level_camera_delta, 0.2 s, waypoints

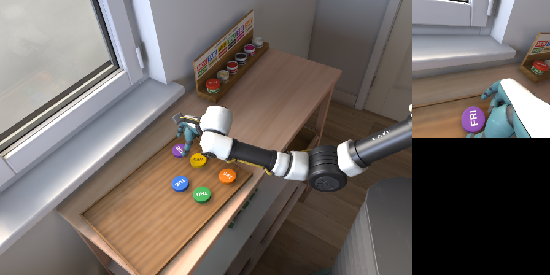R -143 801 717, -44 89 -10, -23 0 97, 46, tips 15 5 124, 15 89 125, 6 43 74, -10 41 66, -22 39 60. Base. Camera 848, -6 74 68, 100 8 0

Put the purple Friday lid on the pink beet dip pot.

R498504500500500500499t500502500i500498500m500500500r500500499l500500500 B500500500
